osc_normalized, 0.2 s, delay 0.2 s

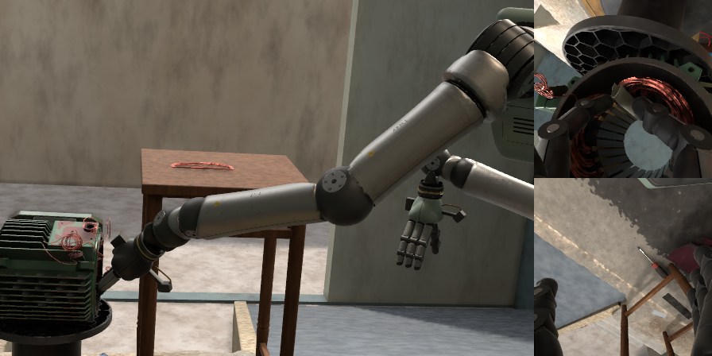R 362 -199 473, 0 0 -100, 0 100 0, 126, tips 0 -75 145, 23 74 147, 0 74 147, -23 74 147. L 742 495 462, 73 10 -68, -33 92 -22, 17, tips 0 18 145, 23 -100 131, 0 -17 147, -23 -99 131. Camera -406 1581 1064, 56 -80 -22, -81 -59 8

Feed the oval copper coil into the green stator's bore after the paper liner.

[0.000, 0.000, 0.000, 0.000, 0.000, 0.000, -1.00, 0.000, 0.000, 0.000, 0.000, 0.000, 0.000, 0.000, 0.000, 0.000, 0.000, 0.000, 0.000, -0.023, -0.031, 0.023, 0.000, 0.000, 0.000, 0.72, 0.000, 0.000, 0.000, 0.000, 0.000, 0.000, 0.000, 0.000, 0.000, 0.000, 0.000, 0.000]
